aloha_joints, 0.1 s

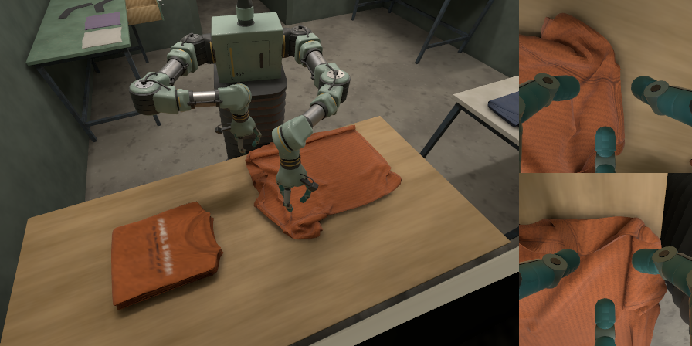R joints 96 24 -96 121 -116 97 87, 383 -49 162, -2 5 -100, -94 35 4, 48, tips 0 -32 147, 28 16 147, -28 16 146. L joints 94 10 -93 58 -131 100 -10, 678 82 191, 26 8 -96, 86 -47 19, 48, tips 0 32 147, 28 -16 146, -28 -16 146. Torso joints 371. Base. Camera 1089 -57 893, -61 5 -79, 11 99 -2
[1.632, 0.172, -1.616, 1.004, -2.288, 1.751, -0.178, 0.34, 0.000, 0.032, 0.147, 0.028, -0.016, 0.146, -0.028, -0.016, 0.146, 1.671, 0.425, -1.682, 2.108, -2.028, 1.690, 1.517, 0.33, 0.000, -0.032, 0.147, 0.028, 0.016, 0.147, -0.028, 0.016, 0.146, 0.371, 0.000, 0.000, 0.000]

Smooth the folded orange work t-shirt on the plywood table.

[1.621, 0.281, -1.618, 1.157, -2.333, 1.714, -0.109, 0.34, 0.000, 0.032, 0.146, 0.028, -0.016, 0.146, -0.028, -0.016, 0.146, 1.628, 0.342, -1.727, 2.026, -2.079, 1.663, 1.491, 0.33, 0.000, -0.032, 0.147, 0.028, 0.016, 0.147, -0.028, 0.015, 0.147, 0.371, 0.000, 0.000, 0.000]
